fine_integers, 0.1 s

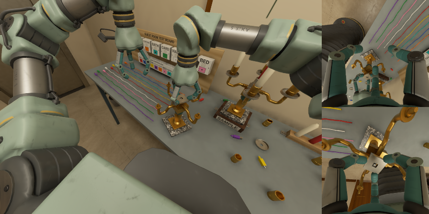R 430 105 192, -1 -4 -100, -64 -76 3, 44, tips 0 -30 138, 28 12 137, -27 13 137. L 413 310 278, 0 0 -100, 67 74 0, 67, tips 0 42 147, 36 -21 147, -36 -21 147. Base. Camera 98 38 498, 61 30 -73, 44 -90 0
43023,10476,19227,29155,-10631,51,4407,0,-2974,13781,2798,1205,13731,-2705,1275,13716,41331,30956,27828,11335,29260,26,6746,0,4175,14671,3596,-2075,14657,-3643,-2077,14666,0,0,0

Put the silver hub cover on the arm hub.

42971,10511,18802,29159,-10628,50,2888,0,-2824,13735,1779,1023,13365,-1731,1023,13349,41327,30968,27822,11336,29259,24,6797,0,4184,14668,3598,-2141,14654,-3669,-2104,14671,3,-7,-1
